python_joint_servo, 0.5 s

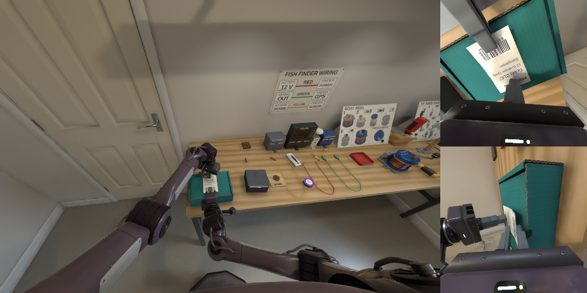R joints 13 12 -73 80 58 -32 -64, 513 -5 98, 91 0 -42, -42 0 -91, 12. L joints 46 -12 -23 36 -31 -77 25, 608 -5 93, 5 2 -100, 50 87 4, 0. Torso joints 889. Base. Camera 136 -10 784, 71 -8 -70, -12 -99 0
right.servo_j([0.232, 0.213, -1.283, 1.401, 1.011, -0.564, -1.119])
right.gripper.move(0.012)
left.servo_j([0.795, -0.202, -0.400, 0.622, -0.535, -1.352, 0.433])
left.gripper.move(0.000)
torso.move(0.889)
base.move(0.000, 0.000, 0.000)

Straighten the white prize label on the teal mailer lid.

right.servo_j([0.168, 0.240, -1.316, 1.481, 1.082, -0.575, -1.174])
left.servo_j([0.795, -0.202, -0.403, 0.614, -0.531, -1.342, 0.431])
